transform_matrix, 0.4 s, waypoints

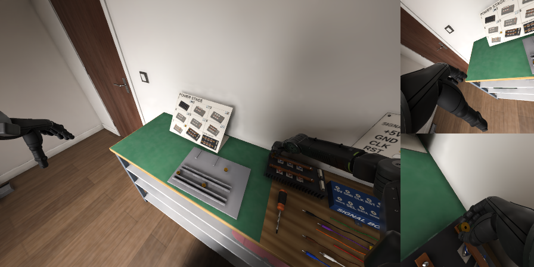R 576 -493 84, -2 0 -100, 96 -27 -2, 12, tips 10 27 104, 21 51 106, 5 52 105, -8 34 49, -18 33 44. L 425 331 404, 0 0 -100, -100 0 0, 81, tips 13 10 103, 18 -89 104, 3 -90 105, -11 -90 102, -24 -88 86. Base. Camera 138 -11 664, 75 -10 -65, -13 -99 0
right matrix: 0.274 0.961 -0.019 0.576 0.962 -0.274 0.001 -0.493 -0.004 -0.018 -1.000 0.084; gripper: 0.012; thumb: 0.010 0.027 0.104; index: 0.021 0.051 0.106; middle: 0.005 0.052 0.105; ring: -0.008 0.034 0.049; little: -0.018 0.033 0.044
left matrix: 0.000 -1.000 -0.003 0.425 -1.000 0.000 0.001 0.331 -0.001 0.003 -1.000 0.404; gripper: 0.081; thumb: 0.013 0.010 0.103; index: 0.018 -0.089 0.104; middle: 0.003 -0.090 0.105; ring: -0.011 -0.090 0.102; little: -0.024 -0.088 0.086
base: 0.000 0.000 0.000

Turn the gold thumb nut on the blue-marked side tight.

right matrix: 0.925 0.381 -0.004 0.578 0.381 -0.925 -0.001 -0.494 -0.004 0.000 -1.000 0.085; gripper: 0.000; thumb: 0.015 0.040 0.100; index: 0.019 0.044 0.103; middle: 0.005 0.045 0.102; ring: -0.008 0.035 0.048; little: -0.018 0.034 0.044
left matrix: 0.000 -1.000 -0.002 0.425 -1.000 0.000 0.000 0.331 0.000 0.002 -1.000 0.404
